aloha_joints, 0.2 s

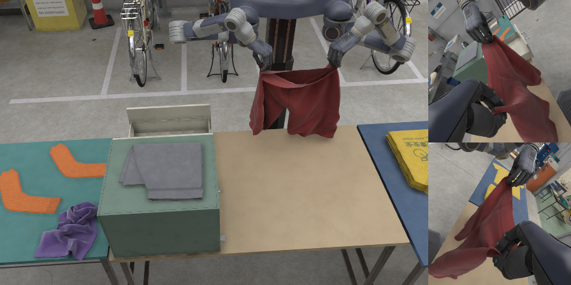R joints 74 102 -52 114 135 -84 -24, 313 -163 1272, 0 0 -100, 21 98 0, 0, tips 15 44 122, 20 59 126, 5 57 124, -13 53 121, -27 54 109. L joints 57 87 -39 115 120 -100 -8, 313 151 1273, 0 0 -100, -22 98 0, 0, tips 17 -44 121, 21 -59 125, 4 -58 125, -12 -53 122, -28 -55 109. Torso joints 679. Base. Camera 1654 -415 2181, -70 2 -71, 5 100 -2
[0.992, 1.525, -0.687, 2.000, 2.099, -1.742, -0.134, 0.00, 0.017, -0.044, 0.121, 0.021, -0.059, 0.125, 0.004, -0.058, 0.125, -0.012, -0.053, 0.122, -0.028, -0.055, 0.109, 1.295, 1.787, -0.913, 1.991, 2.357, -1.459, -0.416, 0.00, 0.015, 0.044, 0.122, 0.020, 0.059, 0.126, 0.005, 0.057, 0.124, -0.013, 0.053, 0.121, -0.027, 0.054, 0.109, 0.679, 0.000, 0.000, 0.000]

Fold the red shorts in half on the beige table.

[0.992, 1.526, -0.686, 1.999, 2.100, -1.743, -0.132, 0.00, 0.018, -0.056, 0.116, 0.020, -0.048, 0.121, 0.004, -0.052, 0.122, -0.012, -0.053, 0.122, -0.028, -0.055, 0.109, 1.296, 1.787, -0.912, 1.990, 2.357, -1.460, -0.415, 0.00, 0.017, 0.058, 0.116, 0.021, 0.047, 0.121, 0.004, 0.053, 0.123, -0.013, 0.052, 0.121, -0.027, 0.054, 0.109, 0.679, 0.000, 0.000, 0.000]
